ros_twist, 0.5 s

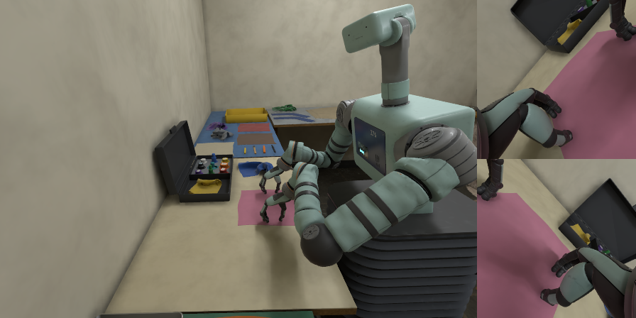R 386 -229 14, 0 1 -100, 100 -6 0, 34, tips 12 16 104, 18 62 105, 3 62 105. L 396 -35 13, 0 0 -100, -100 5 0, 34, tips 13 -16 104, 18 -63 105, 4 -62 105. Base. Camera 493 706 548, 2 -93 -38, -100 -1 -4

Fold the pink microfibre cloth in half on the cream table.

right_twist: {linear: {x: -0.001, y: 0.001, z: -0.005}, angular: {x: 0.00, y: 0.00, z: 0.00}}
right_gripper: {position: 0.033}
right_thumb: {thumb_x: 0.000, thumb_y: 0.000, thumb_z: 0.000}
right_index: {index_x: 0.000, index_y: 0.000, index_z: 0.000}
right_middle: {middle_x: 0.000, middle_y: 0.000, middle_z: 0.000}
left_twist: {linear: {x: 0.000, y: -0.001, z: -0.009}, angular: {x: 0.00, y: 0.00, z: 0.00}}
left_gripper: {position: 0.034}
left_thumb: {thumb_x: 0.000, thumb_y: 0.000, thumb_z: 0.000}
left_index: {index_x: 0.000, index_y: 0.000, index_z: 0.000}
left_middle: {middle_x: 0.000, middle_y: 0.000, middle_z: 0.000}
cmd_vel: {linear: {x: 0.000, y: 0.000}, angular: {z: 0.000}}
